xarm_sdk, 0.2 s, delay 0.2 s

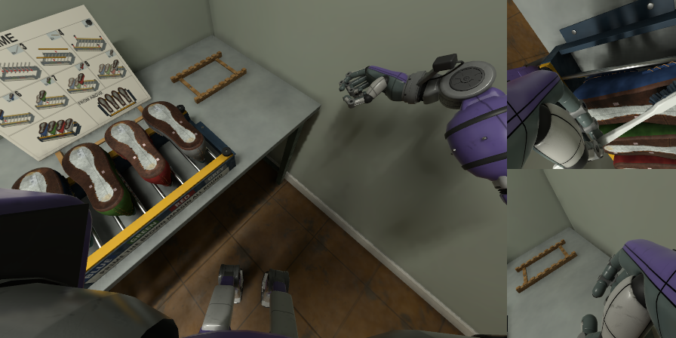R 544 -182 192, -13 81 -57, 99 12 -5, 13, tips 17 27 107, 17 67 108, 6 44 74, -10 40 66. L 150 494 189, 79 -59 -18, 45 35 82, 0, tips 14 -38 124, 21 -52 125, 3 -53 125, -13 -54 122. Base. Head 6 63. Camera 132 6 536, 45 5 -89, 10 -100 0
right.set_servo_cartesian([544.0, -181.6, 192.4, -174.7, -54.8, 92.5])
right.set_gripper_position(113)
right.move_thumb(17.1, 27.4, 106.6)
right.move_index(17.4, 66.6, 107.9)
right.move_middle(6.4, 43.8, 74.3)
right.move_ring(-10.0, 40.3, 66.1)
left.set_servo_cartesian([150.4, 493.6, 189.2, 102.3, 32.9, 60.1])
left.set_gripper_position(0)
left.move_thumb(14.0, -37.9, 123.5)
left.move_index(20.7, -52.0, 124.6)
left.move_middle(3.2, -53.4, 124.6)
left.move_ring(-12.7, -53.6, 121.7)
base.move(0.0, 0.0, 0.0)
head.move(5.7, 63.0)

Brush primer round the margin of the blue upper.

right.set_servo_cartesian([543.9, -181.7, 192.4, -174.7, -54.8, 92.5])
right.move_thumb(17.1, 27.5, 106.6)
right.move_middle(6.4, 43.8, 74.4)
right.move_ring(-10.0, 40.3, 66.2)
left.set_servo_cartesian([135.8, 461.8, 199.2, 102.4, 33.2, 60.1])
left.move_thumb(17.1, -72.7, 105.2)
left.move_index(18.6, -31.5, 114.2)
left.move_middle(4.2, -46.3, 121.5)
left.move_ring(-12.2, -47.4, 118.8)
base.move(-0.1, 0.3, 0.0)
head.move(5.7, 62.9)
